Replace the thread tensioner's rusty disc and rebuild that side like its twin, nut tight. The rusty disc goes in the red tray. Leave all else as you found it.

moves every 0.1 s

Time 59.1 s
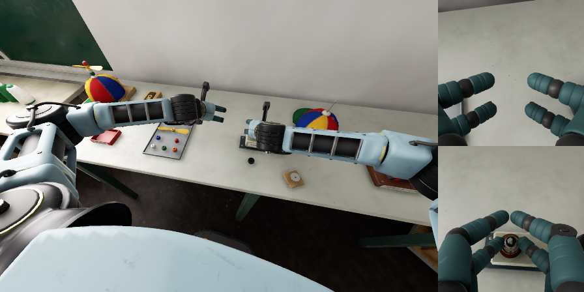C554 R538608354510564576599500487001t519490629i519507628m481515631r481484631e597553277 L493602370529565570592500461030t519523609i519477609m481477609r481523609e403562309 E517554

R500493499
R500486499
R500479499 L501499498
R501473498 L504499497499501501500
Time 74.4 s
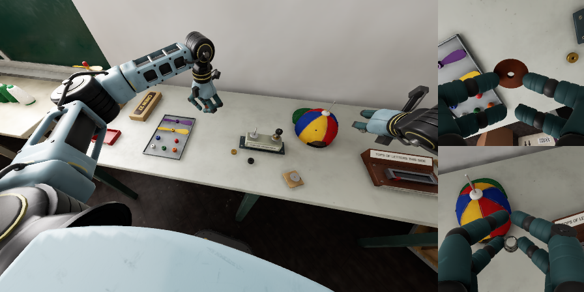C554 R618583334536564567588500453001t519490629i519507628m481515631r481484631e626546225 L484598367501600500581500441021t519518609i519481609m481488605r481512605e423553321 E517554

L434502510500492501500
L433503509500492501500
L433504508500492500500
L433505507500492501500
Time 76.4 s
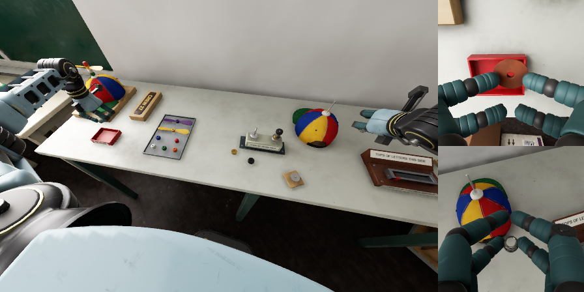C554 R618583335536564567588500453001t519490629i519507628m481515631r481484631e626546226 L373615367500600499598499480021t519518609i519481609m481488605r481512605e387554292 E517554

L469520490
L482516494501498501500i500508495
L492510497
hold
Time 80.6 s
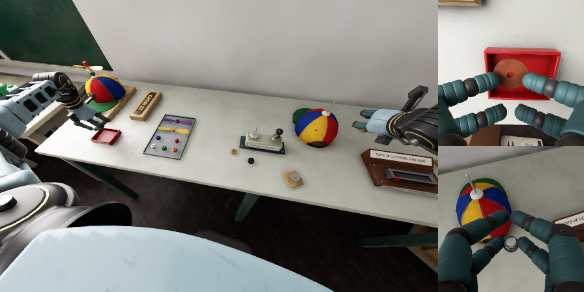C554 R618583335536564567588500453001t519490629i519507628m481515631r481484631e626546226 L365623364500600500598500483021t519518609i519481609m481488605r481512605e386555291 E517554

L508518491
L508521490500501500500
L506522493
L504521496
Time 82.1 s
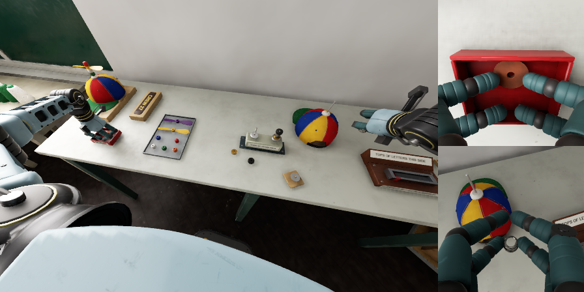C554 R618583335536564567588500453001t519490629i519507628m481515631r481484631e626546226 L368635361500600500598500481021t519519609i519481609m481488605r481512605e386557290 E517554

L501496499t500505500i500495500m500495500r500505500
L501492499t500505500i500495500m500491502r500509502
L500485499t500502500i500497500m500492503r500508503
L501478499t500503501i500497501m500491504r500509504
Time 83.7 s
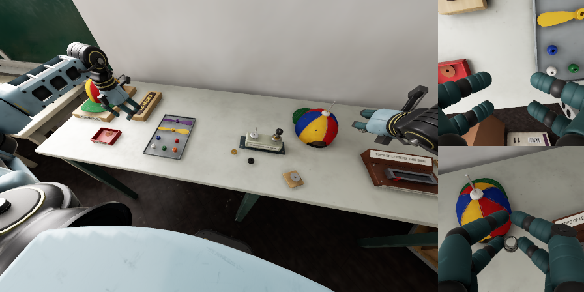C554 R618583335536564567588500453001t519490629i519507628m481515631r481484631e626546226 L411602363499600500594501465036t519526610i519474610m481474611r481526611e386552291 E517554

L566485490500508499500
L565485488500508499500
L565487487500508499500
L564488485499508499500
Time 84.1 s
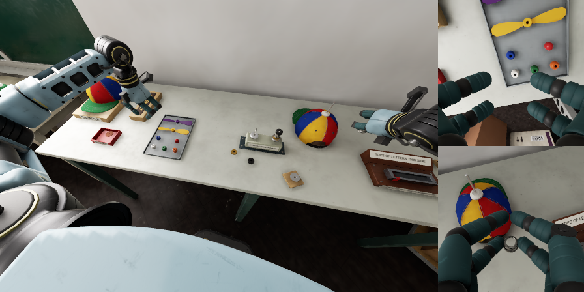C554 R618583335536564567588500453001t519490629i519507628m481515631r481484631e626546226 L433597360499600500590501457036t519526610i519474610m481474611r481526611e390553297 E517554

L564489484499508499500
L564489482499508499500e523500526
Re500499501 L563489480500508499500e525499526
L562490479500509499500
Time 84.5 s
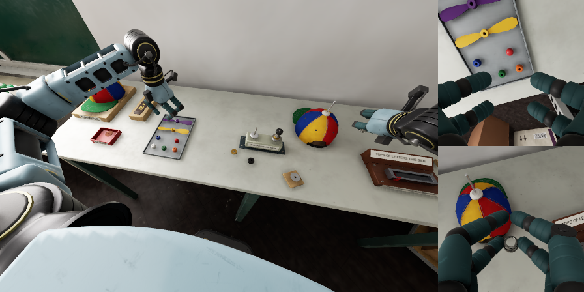C554 R618583334536564567588500453001t519490629i519507628m481515631r481484631e626546226 L455593354500600500586500449036t519526610i519474610m481474611r481526611e397552306 E517554

L562491477500509499500
L562492476500508499500
L561492475500508499500
L561492474500508499500
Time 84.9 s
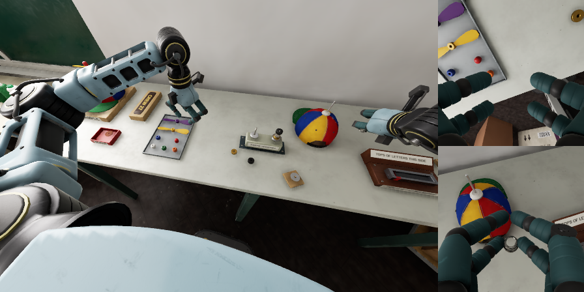C554 R618583335536564567588500453001t519490629i519507628m481515631r481484631e626545226 L476590347500600500580501440036t519526610i519474610m481474611r481526611e409553314 E517554

L560493472499508499500e544494522
L559493470499508500500e545487520
L558494469500508500500
L558494468500508499500
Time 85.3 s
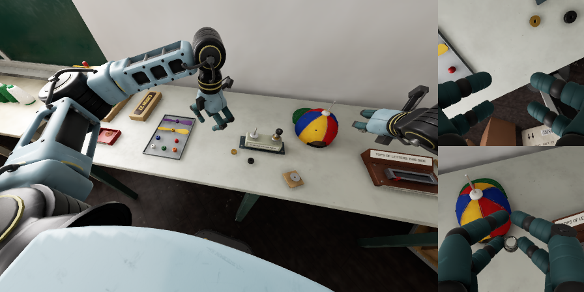C554 R618583334536564567588500453001t519490629i519507628m481515631r481484631e626545226 L497588337499600500574501433036t519526610i519474610m481474611r481526611e424550321 E517554

L557494466500508499500e548487510
L556495465500507499500e550484507
L555495464500507499500e551484503
L555495463500507499500e553489500
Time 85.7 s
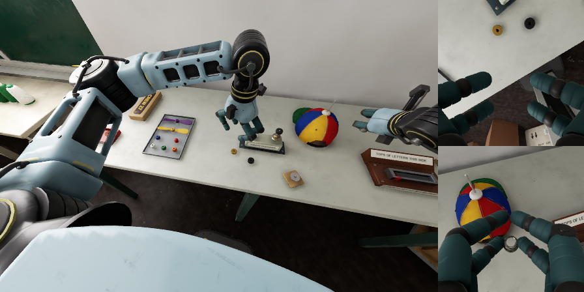C554 R618582334536564567588500453001t519490629i519507628m481515631r481484631e626545226 L516586326499600500568501427036t519526610i519474610m481474611r481526611e441545324 E517554

L553496462499507499500
L552495461499506499500
L551496459500506498500
L550496458500505498500
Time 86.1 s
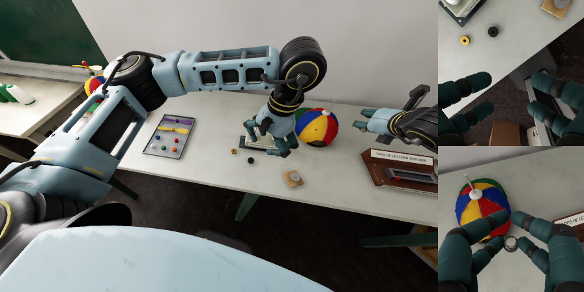C554 R618582334536564567588500453001t519490629i519507628m481515631r481484631e625545226 L535584313499600500562501421036t519526610i519474610m481474611r481526611e460542322 E517554

L545497460500505499500
L539498464500504499500
L528499472
L518499481
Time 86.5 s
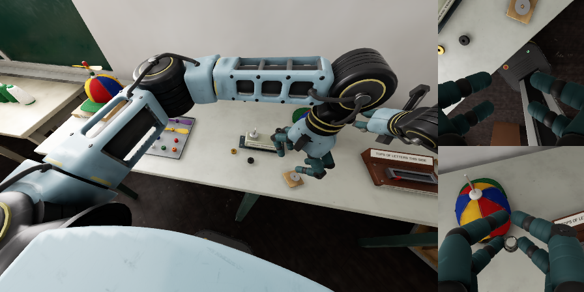C554 R618582335536565567588500453001t519490629i519507628m481515631r481484631e625545226 L549584300499600500558501418036t519526610i519474610m481474611r481526611e475541317 E517554

L508499490500501499500
hold
hold
hold
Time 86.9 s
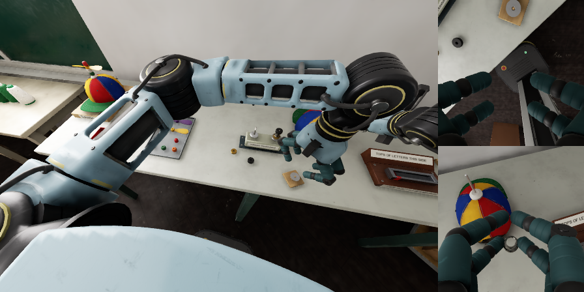C554 R618582335536564567588500453001t519490629i519507628m481515631r481484631e625545226 L551584298500600500557500418036t519526610i519474610m481474611r481526611e478540315 E517554

hold
hold
hold
L497500500
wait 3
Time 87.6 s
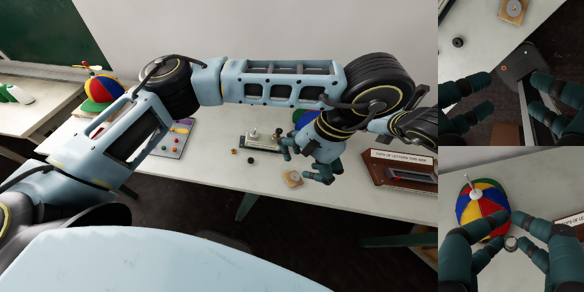C554 R618582335536564567588500453001t519490629i519507628m481515631r481484631e625545226 L551584298500600500557500418036t519526610i519474610m481474611r481526611e477540316 E517554

L498499499
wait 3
B501496503
B504485512
B508470523
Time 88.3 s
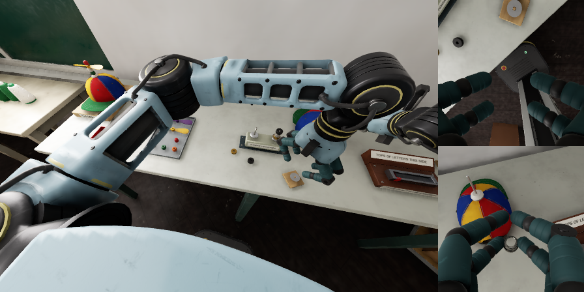C554 R618582335536564567588500453001t519490629i519507628m481515631r481484631e627545227 L551583298500600500557500418036t519526610i519474610m481474611r481526611e479540315 E517554

B512459532
B514454536
B514455536
B511461531
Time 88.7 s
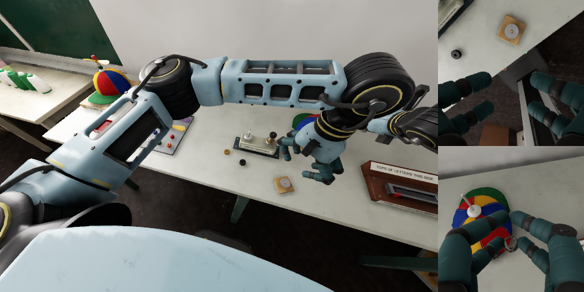C554 R618583335536565567588501453001t519490629i519507628m481515631r481484631e624545226 L551584298499600500557500418036t519526610i519474610m481474611r481526611e476540316 E517554

B508473522
B504488510
hold
hold
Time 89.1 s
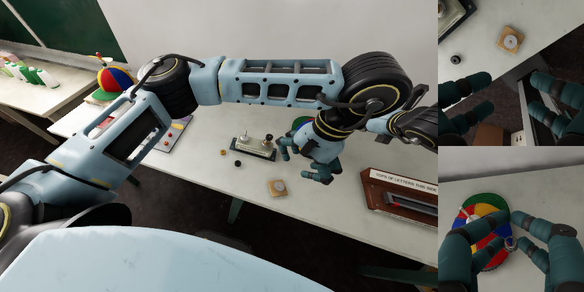C554 R617583335536565567588500453001t519490629i519507628m481515631r481484631e624545226 L550584298499600500557500418036t519526610i519474610m481474611r481526611e475540316 E517554

hold
hold
hold
hold
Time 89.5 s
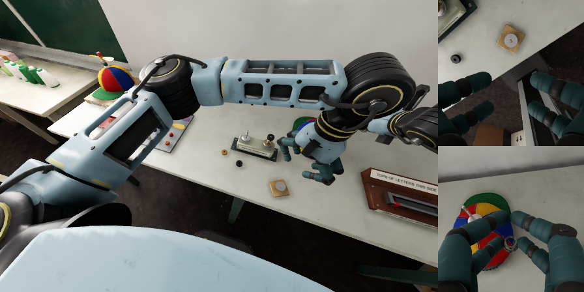C554 R618582335536565567588500453001t519490629i519507628m481515631r481484631e625545226 L551584298500600500557500418036t519526610i519474610m481474611r481526611e477540316 E517554

hold
hold
hold
hold
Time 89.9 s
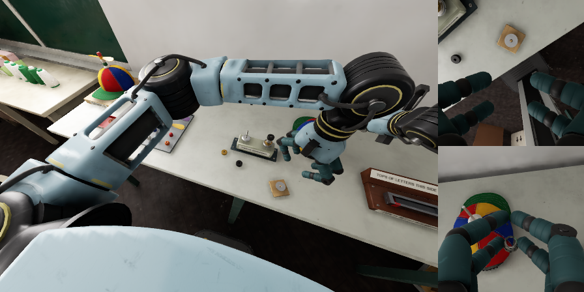C554 R618582335536564567588500453001t519490629i519507628m481515631r481484631e625545226 L551584298500600500557500418036t519526610i519474610m481474611r481526611e477540316 E517554

hold
L499504499
L498510499
L498521499
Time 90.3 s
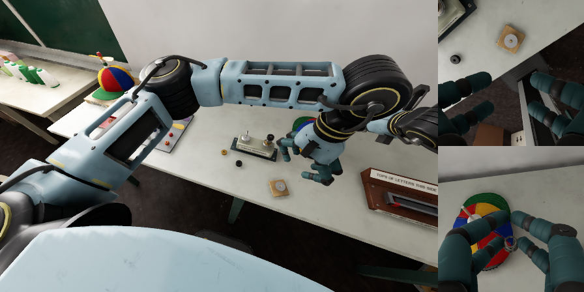C554 R618582335536564567588500453001t519490629i519507628m481515631r481484631e625545226 L551585298500600500557500418036t519526610i519474610m481474611r481526611e477541316 E517554

L499532499
L500544499
L500553499
L500558498
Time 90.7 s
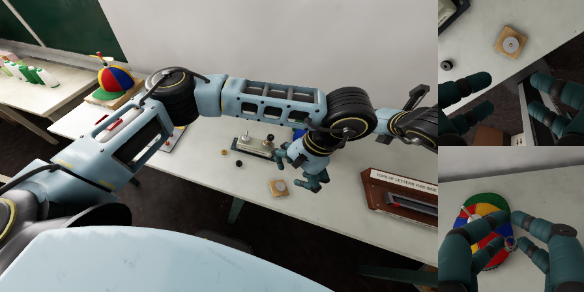C554 R618582335536565567588500453001t519490629i519507628m481515631r481484631e625545226 L551598298499600500557500418036t519526610i519474610m481474611r481526611e477547316 E517554

L499558498
L499553498
L499546498
L499534499
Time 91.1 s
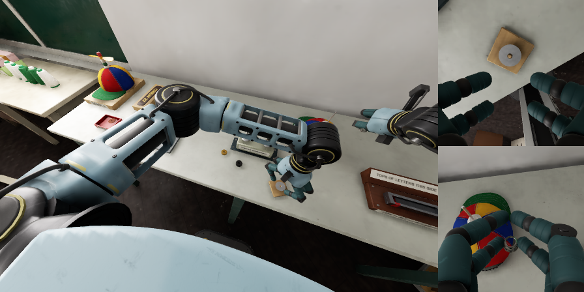C554 R618582335536565567588500453001t519490629i519507628m481515631r481484631e625545226 L551617298499600500557500418036t519526610i519474610m481474611r481526611e477556316 E517554

L499522499
L499511500
L499504499
hold
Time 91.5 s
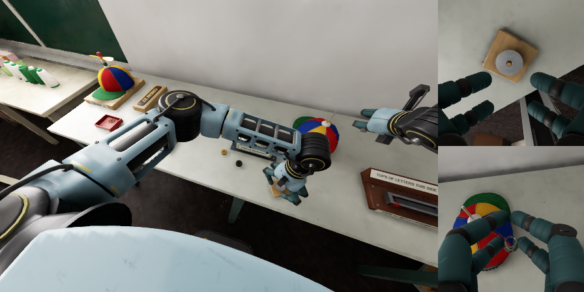C554 R618582335536564567588500453001t519490629i519507628m481515631r481484631e625545226 L551623298500600500557500418036t519526610i519474610m481474611r481526611e478558315 E517554

hold
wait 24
L498503500
L498508501
L498515502
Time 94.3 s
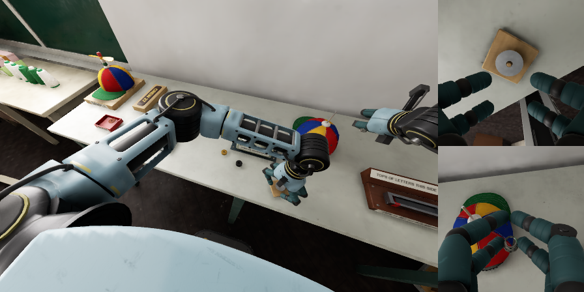C554 R618582335536564567588500453001t519490629i519507628m481515631r481484631e625545226 L551624298500600500557500418036t519526610i519474610m481474611r481526611e477559315 E517554

L498520502
L498520501
L499515500t500495499i500505499m500504498r500496498
L499509500t500489499i500511499m500510498r500490498
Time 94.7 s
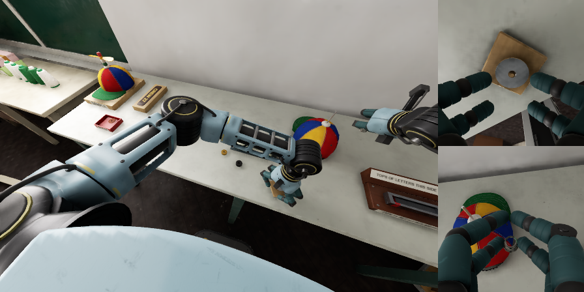C554 R618582335536565567588500453001t519490629i519507628m481515631r481484631e625545226 L551631298499600500557500418034t519525610i519474610m481474611r481526611e478562315 E517554

Lt500490499
Lt500497499i500506499m500506499r500494499
Lt500499499i500501499m500501499r500499499
Lt500497498i500504497m500502498r500498498
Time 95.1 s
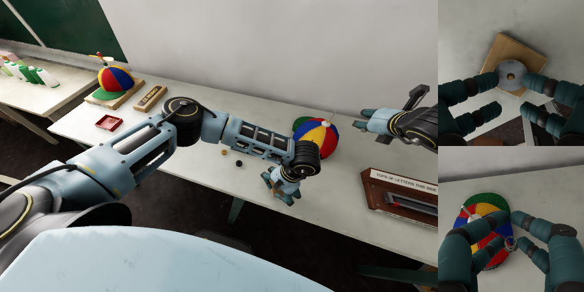C554 R618582335536564567588500453001t519490629i519507628m481515631r481484631e625545226 L551631299500600500557500418021t519519609i519481610m481482609r481518609e478562315 E517554

Lt500495497i500506496m500504497r500496497
Li500507496m500505497r500495497
Lt500495497
Lt500494497i500508496
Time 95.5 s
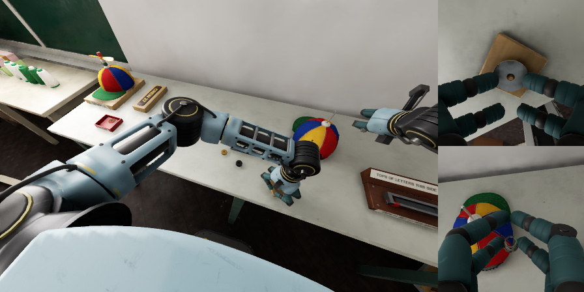C554 R618582335536564567588500453001t519490629i519507628m481515631r481484631e625545226 L551632299500600500557500418021t519518609i519481609m481487606r481513606e478562315 E517554

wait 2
L498498499
L498495499
L499489499
L499483500
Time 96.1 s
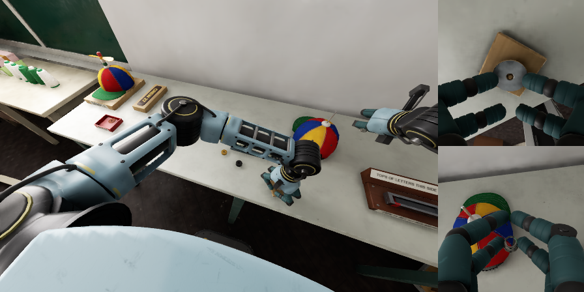C554 R618582335536565567588500453001t519490629i519507628m481515631r481484631e625545226 L551630298500600500557500418021t519518609i519480610m481487606r481513606e477562315 E517554

L497475503
L494468507
L489461516
L483459526
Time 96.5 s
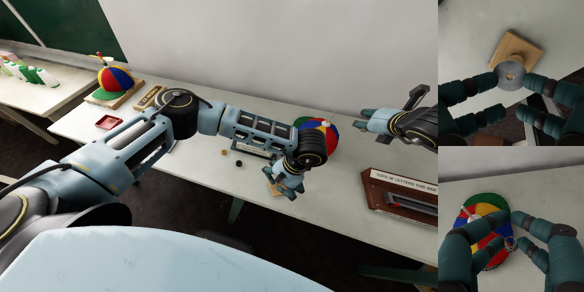C554 R618582335536564567588500453001t519490629i519507628m481515631r481484631e625545226 L550621301500600500557500418021t519518609i519480610m481487606r481513606e475557317 E517554

L478461535500499500500
L475466542
L472472545
L471477547
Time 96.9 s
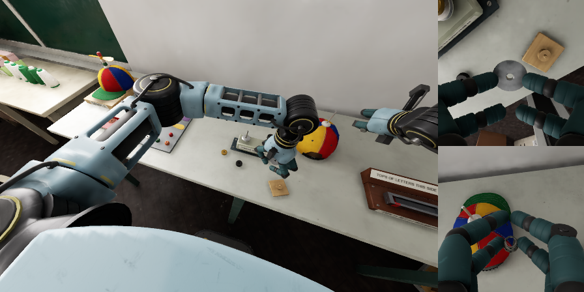C554 R618582335536564567588500453001t519490629i519507628m481515631r481484631e625545226 L543609312500600500558500418021t519518609i519480610m481487606r481513606e466551321 E517554

L470481549
L470485550
L469490550500499500500
L470495550
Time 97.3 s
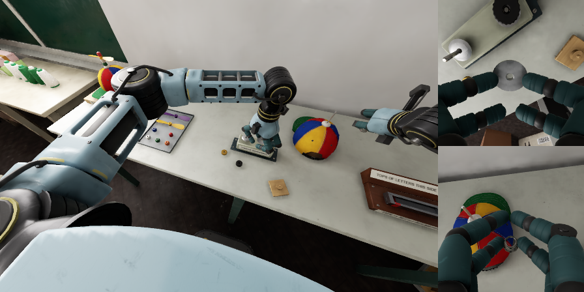C554 R618582334536564567588500453001t519490629i519507628m481515631r481484631e625545226 L532603331500600499558499419021t519518609i519480610m481487606r481513606e456549324 E517554

L472501545
L477507537
L484511524
L490511513
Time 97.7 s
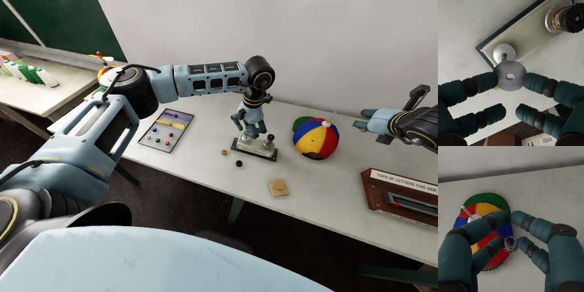C554 R618582334536564567588500453001t519490629i519507628m481515631r481484631e626545225 L525604345500600499559499419021t519518609i519480610m481487606r481513606e450549324 E517554

L495508505
hold
L499501500501500500500
hold
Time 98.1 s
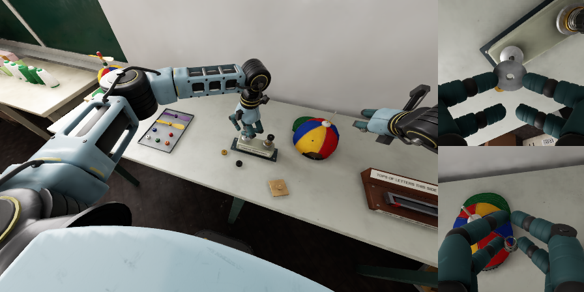C554 R618582334536564567588500453001t519490629i519507628m481515631r481484631e625545225 L524607346500600500559500419021t519518609i519480610m481487606r481513606e450550324 E517554

hold
hold
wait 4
Lt500495498i500509494m500501500r500499500
hold
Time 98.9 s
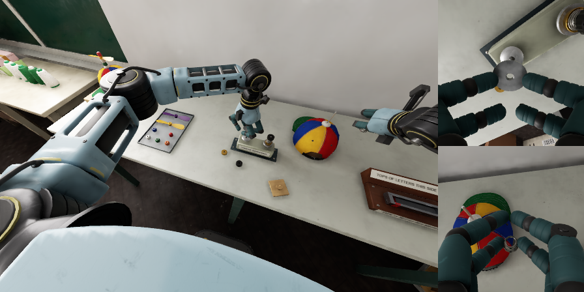C554 R618582334536564567588500453001t519490629i519507628m481515631r481484631e625545225 L524607346500600500559500419021t519518609i519480610m481487606r481513606e450550324 E517554

hold
hold
L500500498
L501502498
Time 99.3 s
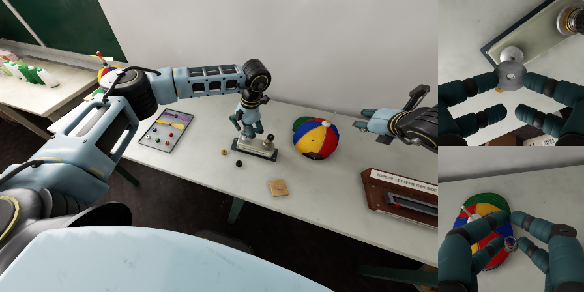C554 R618582334536564567588500453001t519490629i519507628m481515631r481484631e625545225 L524607346500600500559500419021t519518610i519481609m481488606r481512606e450550324 E517554

L501504498
L500505498
L499508499
L498512499
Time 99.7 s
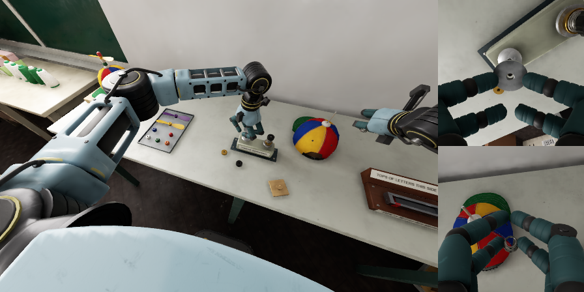C554 R618582334536565567588500453001t519490629i519507628m481515631r481484631e625545225 L524608346500600500559500419021t519518610i519481609m481488606r481512606e450551324 E517554

L498516499
L499518499
L499519499
L499518499
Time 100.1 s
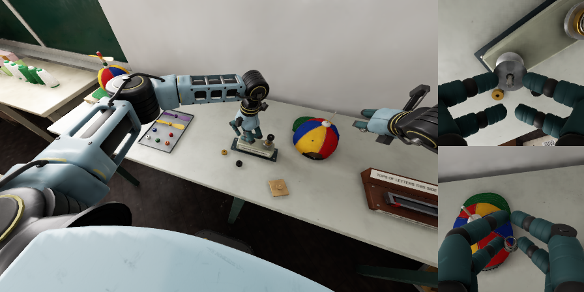C554 R618582334536564567588500453001t519490629i519507628m481515631r481484631e626545225 L524614346500600500559500419021t519518610i519481609m481488606r481512606e451554324 E517554

L499515499
L499510499
L499506499
hold
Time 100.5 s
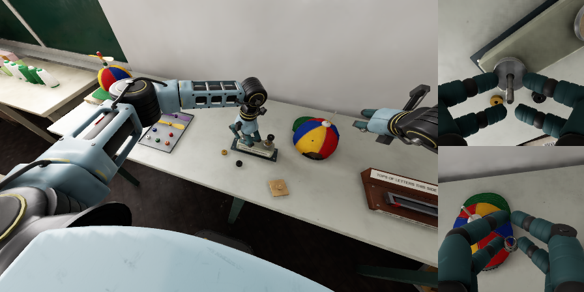C554 R618582334536564567588500453001t519490629i519507628m481515631r481484631e626545225 L524619346500600500559500419021t519518610i519481609m481488606r481512606e451556324 E517554

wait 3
Lt500497498i500505497
Lt500499500i500501500
Lt500502500i500498500m500498500r500502500
Lt500505500i500496500m500496500r500504500
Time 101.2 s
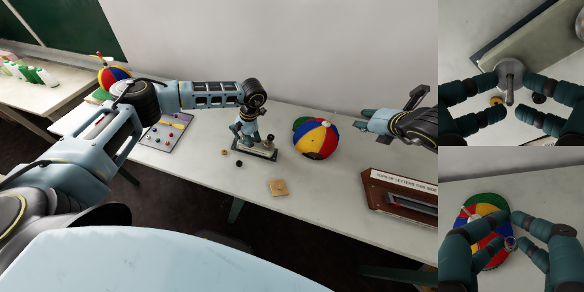C554 R618582334536564567588500453001t519490629i519507628m481515631r481484631e626545225 L524619346500600500559500419022t519518610i519480609m481488606r481512606e451556324 E517554

L498497499t500508501i500493502m500490502r500510502
L498493499m500490503r500510503
L498486500t500503500i500497500m500491503r500509503
L499479500
